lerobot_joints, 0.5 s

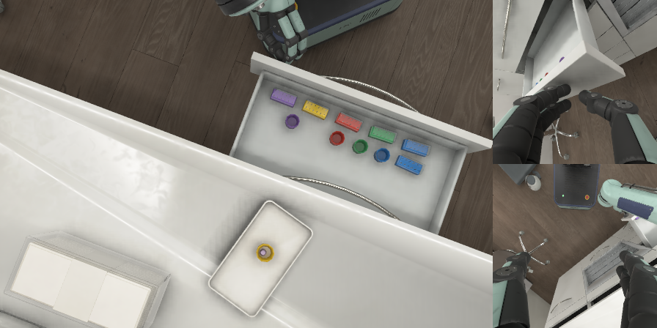R joints -35 31 0 83 -45 93 -77, 531 19 499, 0 0 -100, 0 100 0, 152, tips 0 -92 177, 15 90 178, -15 90 178. L joints 16 73 10 134 110 -111 85, 343 381 59, 4 81 -59, 43 -55 -72, 12, tips 0 18 177, 15 -16 178, -15 -18 178. Torso joints 527. Camera 571 656 1218, -4 -7 -100, -91 41 1
{"right_j1.pos": -35.4, "right_j2.pos": 31.2, "right_j3.pos": 0.2, "right_j4.pos": 83.2, "right_j5.pos": -44.5, "right_j6.pos": 93.3, "right_j7.pos": -77.2, "right_grip.pos": 100, "right_thumb_x.pos": 0.0, "right_thumb_y.pos": -91.8, "right_thumb_z.pos": 176.7, "right_index_x.pos": 15.2, "right_index_y.pos": 90.1, "right_index_z.pos": 178.2, "right_middle_x.pos": -15.2, "right_middle_y.pos": 90.1, "right_middle_z.pos": 178.2, "left_j1.pos": 16.1, "left_j2.pos": 73.2, "left_j3.pos": 10.5, "left_j4.pos": 134.1, "left_j5.pos": 109.8, "left_j6.pos": -110.7, "left_j7.pos": 85.3, "left_grip.pos": 8, "left_thumb_x.pos": 0.0, "left_thumb_y.pos": 18.1, "left_thumb_z.pos": 176.8, "left_index_x.pos": 15.2, "left_index_y.pos": -16.2, "left_index_z.pos": 177.7, "left_middle_x.pos": -15.2, "left_middle_y.pos": -17.6, "left_middle_z.pos": 178.1, "t1.pos": 527.2}

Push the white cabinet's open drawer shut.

{"right_j1.pos": -35.4, "right_j2.pos": 31.3, "right_j3.pos": 0.1, "right_j4.pos": 83.0, "right_j5.pos": -44.6, "right_j6.pos": 93.5, "right_j7.pos": -77.3, "right_grip.pos": 100, "right_thumb_x.pos": 0.0, "right_thumb_y.pos": -91.7, "right_thumb_z.pos": 176.7, "right_index_x.pos": 15.2, "right_index_y.pos": 90.1, "right_index_z.pos": 178.2, "right_middle_x.pos": -15.2, "right_middle_y.pos": 90.1, "right_middle_z.pos": 178.2, "left_j1.pos": 23.9, "left_j2.pos": 69.7, "left_j3.pos": 8.6, "left_j4.pos": 124.7, "left_j5.pos": 100.2, "left_j6.pos": -113.2, "left_j7.pos": 73.1, "left_grip.pos": 9, "left_thumb_x.pos": 0.0, "left_thumb_y.pos": 17.9, "left_thumb_z.pos": 176.8, "left_index_x.pos": 15.2, "left_index_y.pos": -18.2, "left_index_z.pos": 178.7, "left_middle_x.pos": -15.2, "left_middle_y.pos": -17.9, "left_middle_z.pos": 178.0, "t1.pos": 526.8}
